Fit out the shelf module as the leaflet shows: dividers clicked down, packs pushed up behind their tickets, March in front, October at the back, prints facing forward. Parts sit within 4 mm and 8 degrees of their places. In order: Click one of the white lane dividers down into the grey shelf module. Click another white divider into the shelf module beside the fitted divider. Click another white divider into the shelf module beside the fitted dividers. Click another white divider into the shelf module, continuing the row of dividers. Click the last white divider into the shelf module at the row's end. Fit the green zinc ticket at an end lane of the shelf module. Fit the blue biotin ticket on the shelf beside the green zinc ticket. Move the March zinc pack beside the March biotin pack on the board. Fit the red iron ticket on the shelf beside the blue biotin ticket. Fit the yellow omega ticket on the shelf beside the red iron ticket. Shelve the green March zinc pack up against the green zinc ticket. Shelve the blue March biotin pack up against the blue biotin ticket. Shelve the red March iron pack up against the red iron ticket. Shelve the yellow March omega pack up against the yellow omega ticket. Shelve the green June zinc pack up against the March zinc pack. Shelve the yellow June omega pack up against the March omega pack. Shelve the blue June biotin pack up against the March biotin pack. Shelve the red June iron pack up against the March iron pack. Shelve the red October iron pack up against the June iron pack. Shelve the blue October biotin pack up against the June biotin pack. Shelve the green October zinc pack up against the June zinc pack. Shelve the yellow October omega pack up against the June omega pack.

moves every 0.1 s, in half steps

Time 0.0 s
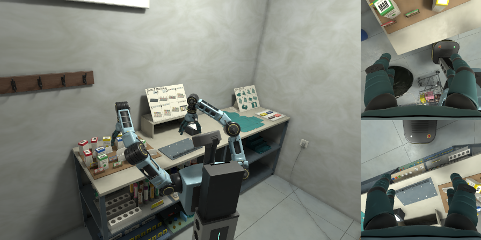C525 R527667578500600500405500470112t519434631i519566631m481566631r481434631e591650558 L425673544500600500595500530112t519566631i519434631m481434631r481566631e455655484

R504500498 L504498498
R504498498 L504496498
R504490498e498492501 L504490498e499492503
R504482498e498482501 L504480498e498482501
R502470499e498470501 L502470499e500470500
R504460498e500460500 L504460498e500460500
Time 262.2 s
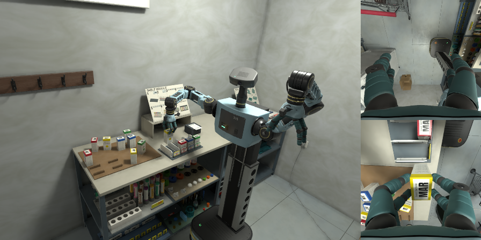C525 R494685614500600500565500424035t519475630i519526631m481526631r481475631e529631682 L614599449500600500439500579112t519566631i519434631m481434631r481566631e660581497

B465500500
B474500499
B484500499
hold
hold
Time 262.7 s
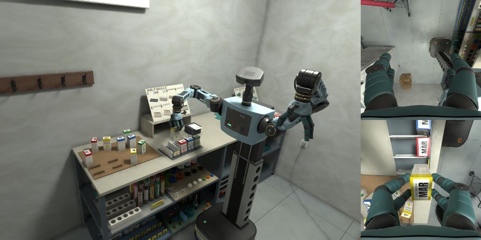C525 R504685622500600500565500424035t519475630i519526631m481526631r481475631e539631689 L624599456499600500439500579112t519566631i519434631m481434631r481566631e670581504

hold
hold
hold
hold
R510514507
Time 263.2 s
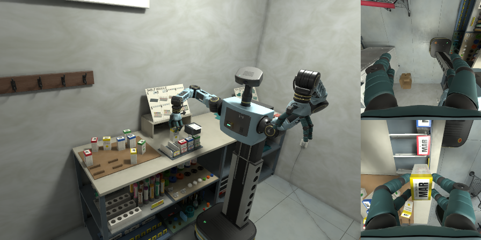C525 R503685621500600500565500424035t519475630i519526631m481526631r481475631e539631689 L623599456500600500439500579112t519566631i519434631m481434631r481566631e670581504

R512528508
R510528507499500498500
hold
hold
hold
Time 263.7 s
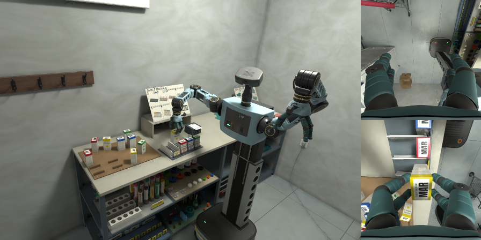C525 R504689622501600500565499424035t519475630i519526631m481526631r481475631e540630690 L623599456500600500439500579112t519566631i519434631m481434631r481566631e669581504

hold
hold
hold
R499520498
R499542498499500503500
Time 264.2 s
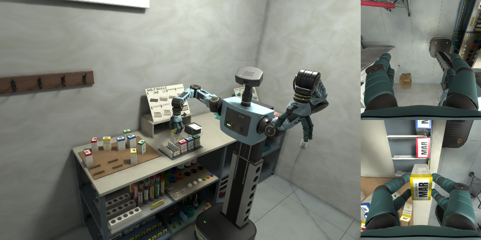C525 R504690622501600500565499424035t519475630i519526631m481526631r481475631e540630690 L623599456500600500439500579112t519566631i519434631m481434631r481566631e669581504

R499574498
R500596500
R502600499
R504592498
R507572497
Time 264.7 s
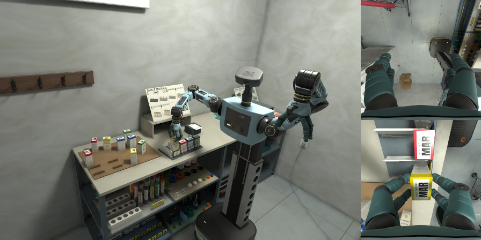C525 R504707622500600499565499424035t519475630i519526631m481526631r481475631e537632688 L623599456500600500439500579112t519566631i519434631m481434631r481566631e669581504

R509556496
R508540494
R508532494
R506524495
R504518498
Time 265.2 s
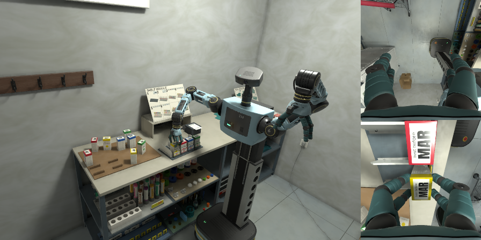C525 R505717620500600499565500424035t519475630i519526631m481526631r481475631e534634686 L623599456500600500439500579112t519566631i519434631m481434631r481566631e670581504

hold
R503504501
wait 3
Rt500506499i500488497m500488497r500511497
Rt500501500i500501500m500501500r500501500
Rt500498500i500502500m500502500r500498500
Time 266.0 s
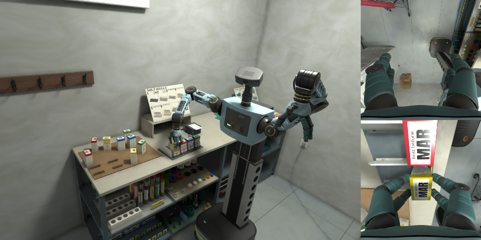C525 R505718620500600499565500424038t519474630i519528631m481528631r481473631e533634686 L623599456500600500439500579112t519566631i519434631m481434631r481566631e669581504

Rt500496500i500504500m500504500r500496500
Rt500489500i500510500m500510500r500489500
Rt500475500i500523500m500522500r500475500
Rt500481500i500519500m500519500r500480500
Ri500512500m500513500r500487500
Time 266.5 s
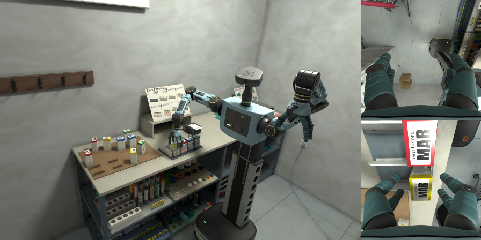C525 R505718620500600499565500424079t519452631i519547631m481546631r481453631e533634686 L623599456500600500439500579112t519566631i519434631m481434631r481566631e669581504

Rt499498500
hold
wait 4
R503484501
R503460501
R481438502499508503500
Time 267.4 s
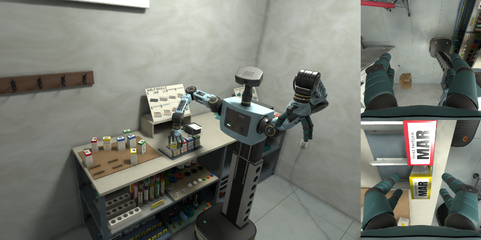C525 R505716620500600499565499424081t518451631i519548631m481549631r481451631e534634686 L623599456500600500439500579112t519566631i519434631m481434631r481566631e669581504

R447426504496524506500
R405436508493542510500
R369460511491560515500
R346482512492570517500
R332494512492576521500
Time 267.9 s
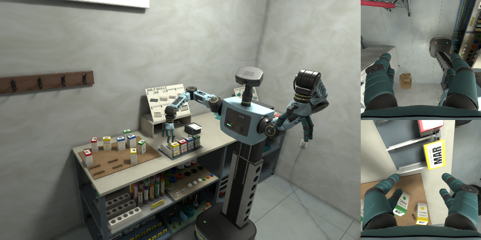C525 R486705621493600496541500409081t518451631i519548631m481549631r481451631e532634685 L623599456500600500439500579112t519566631i519434631m481434631r481566631e669581504

R330498513495578524500
R328500513498578525500
R332502512501578526500
R334504511503576525500e432540412
R356514507504568523500
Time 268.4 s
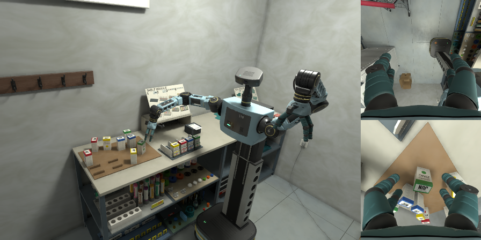C525 R451706624478598503487500401081t518451631i519549631m481549631r481451631e520643672 L623599456500600500439500579112t519566631i519434631m481434631r481566631e670581504

R391526505505550520500
R434528503505532515500
R469520503504516509500
hold
hold
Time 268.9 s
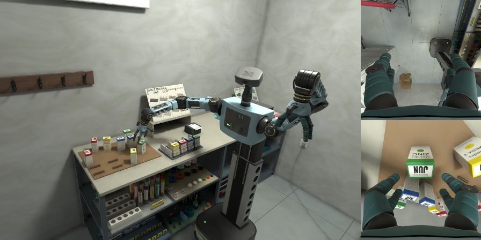C525 R436710625472595511464500407081t518451631i519549631m481549631r481451631e514647662 L623599456500600500439500579112t519566631i519434631m481434631r481566631e670581504

hold
hold
hold
hold
hold
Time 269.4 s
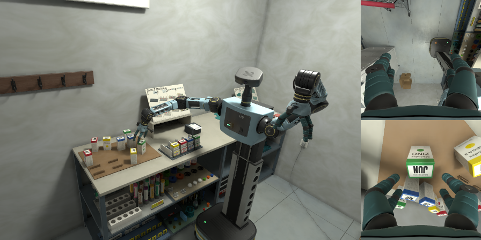C525 R436710625472595511464500407081t518451631i519549631m481549631r481451631e514647661 L623599456500600500439500579112t519566631i519434631m481434631r481566631e670581504

hold
hold
R503512501t500507500i500494500m500495500r500505500
R503526503501500502500t500513500i500488500m500489500r500511500
R505536502i500488500m500489500r500511500
R505536502t500512500i500488500m500489500r500511500
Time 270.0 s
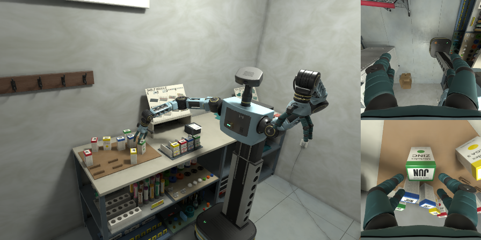C525 R436713625471595512464500407062t518462631i519540631m481541631r481459631e514648661 L623599456500600500439500579112t519566631i519434631m481434631r481566631e670581504

R503524501t500512500i500488500m500489500r500511500
R503512501t500512500i500488500m500488500r500512500
Rt500499500i500501500m500488500r500512500
Rt500503499i500494499m500497499r500503499
Rt500509498i500484497m500491497r500509497
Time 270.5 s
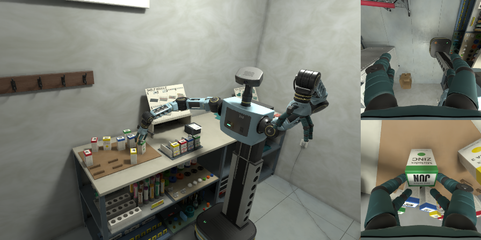C525 R436716625471595512464500407053t518467631i519536631m481527631r481473631e514649661 L623599456500600500439500579112t519566631i519434631m481434631r481566631e670581504

Rt500516496i500475494m500484494r500516494
Rt500517496i500474493m500483494r500517494
Rt500519496i500472493m500485495r500515495
Rm500492498r500508498
R503496501m500497500r500503500
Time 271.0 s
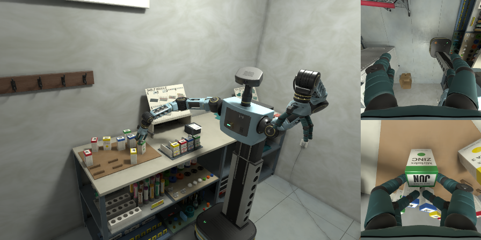C525 R436716625471595512464500407049t518469631i519534631m481509625r481491625e514649661 L623599456500600500439500579112t519566631i519434631m481434631r481566631e670581504

R503480501
R503456501
R503418501
R503386501498498501500
R507358501498488501500
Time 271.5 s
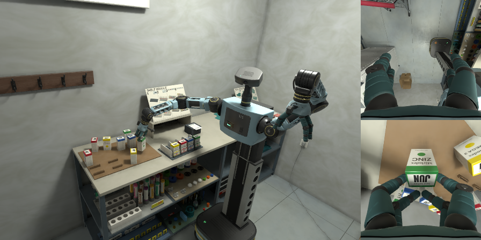C525 R436706625471595511464500407049t518469631i519534631m481509626r481491626e515646663 L623599456500600500439500579112t519566631i519434631m481434631r481566631e670581504

R512350503500472500500
R523374507502440499500
R533414509502412499500
R538454511500390500500
R541478512500380500500
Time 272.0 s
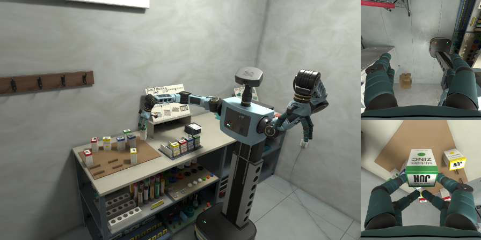C525 R440684626468595498506500400049t518469631i519534631m481509626r481491626e519639672 L623599456500600500439500579112t519566631i519434631m481434631r481566631e670581504

R541492512499378498500
R542496510500376500500
R542498510500376500500
R540498511500376500500
R540498511500378500500
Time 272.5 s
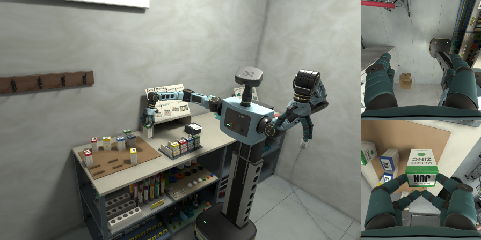C525 R448683627481595476580501440049t518469631i519534631m481509626r481491626e525637679 L623599456500600500439500579112t519566631i519434631m481434631r481566631e669581504

R540498511500378500500
R539498509500378500500
R540498506500376500500
R540498506500376500500
R540498506500376500500e472506471
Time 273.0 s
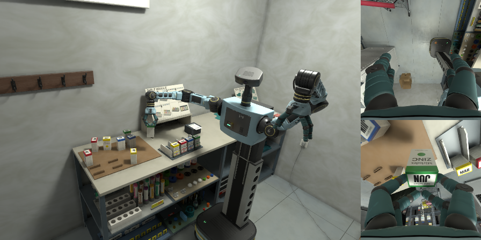C525 R457683629506595470598501522049t518469631i519534631m481509626r481491626e523638676 L623599456500600500439500579112t519566631i519434631m481434631r481566631e669581504

R540498506502378499500e476504471
R540498506502378499500e475502469
R542498505502378499500
R541498504500378500500
R542498505500378500500
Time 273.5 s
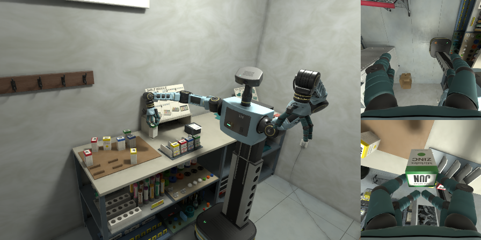C525 R465683631527595486546500589049t518469631i519534631m481509626r481491626e519639671 L623599456500600500439500579112t519566631i519434631m481434631r481566631e670581504

R541498504500376500500
R544498505502376499500
R544498505502378499500
R544498505502378499500
R544498506501378497500
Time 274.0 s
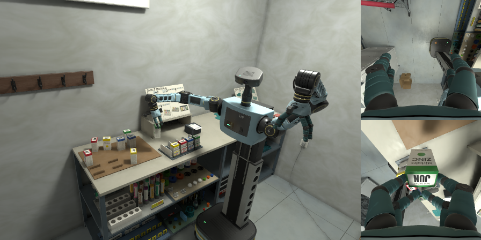C525 R473683632527595512462500593049t518469631i519534631m481509626r481491626e519639671 L623599456500600500439500579112t519566631i519434631m481434631r481566631e670581504

R544500506501378497500
R544500506501378497500
R544498506500378500500
R547498507500378500500
R547498507499380498500
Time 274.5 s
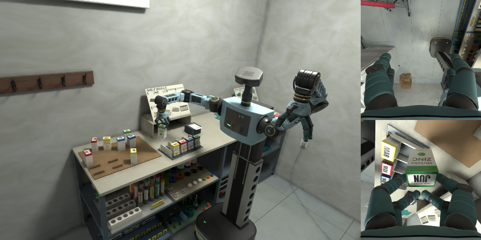C525 R481683634508595529405499530049t518469631i519534631m481509626r481491626e524637677 L623599456500600500439500579112t519566631i519434631m481434631r481566631e670581504

R547498507501380497500
R545498508501382497500
R543498509502386499500e559480548
R536498508501404497500
R529500507499426498500
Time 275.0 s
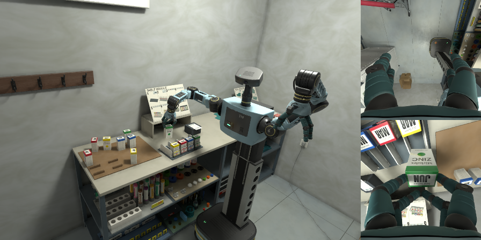C525 R489683635484595527413499451049t518469631i519534631m481509626r481491626e535633687 L623599456500600500439500579112t519566631i519434631m481434631r481566631e669581504

R518500505499456498500
hold
hold
hold
hold
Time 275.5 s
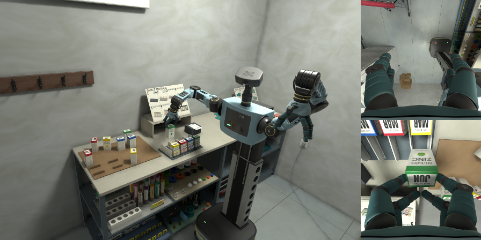C525 R491683635479595523424500435049t518469631i519534631m481509626r481491626e539632690 L623599456500600500439500579112t519566631i519434631m481434631r481566631e669581504

hold
R503498501500500500500
hold
B493500500
B481500500
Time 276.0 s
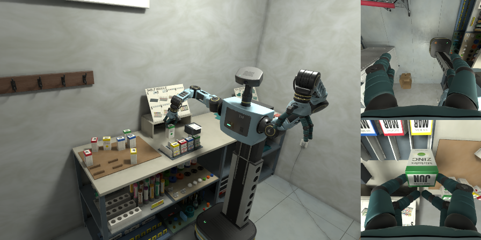C525 R491683635480595524424500435049t518469631i519534631m481509626r481491626e540632690 L623599456500600500439500579112t519566631i519434631m481434631r481566631e670581505

B467500500
B455501500
B446501501
B439501501
B436500500
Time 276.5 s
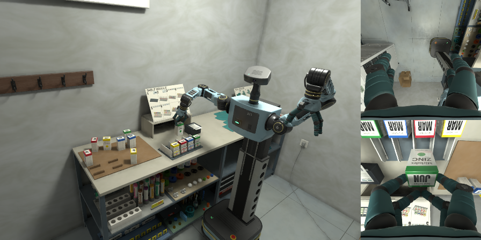C525 R511683650479595523424499435049t518469631i519534631m481509626r481491626e559632704 L644599471500600500439500579112t519566631i519434631m481434631r481566631e690581519

B437500500
B441500501
B448501501
B458501500
B470501500
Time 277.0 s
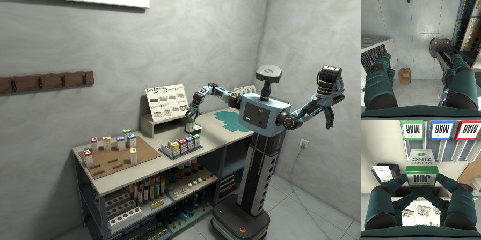C525 R535683668479595523424499435049t518469631i519534631m481509626r481491626e582632721 L667599489500600500439500579112t519566631i519434631m481434631r481566631e712581536

B483500500
hold
hold
hold
hold
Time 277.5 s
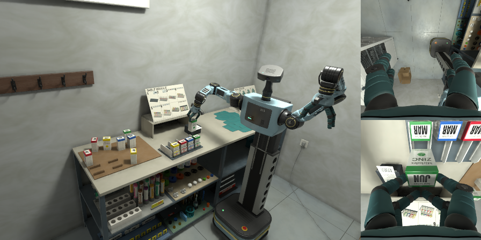C525 R537683669480595524424500435049t518469631i519534631m481509626r481491626e585632724 L669599490500600500439500579112t519566631i519434631m481434631r481566631e716581539

R508496503
hold
hold
hold
hold
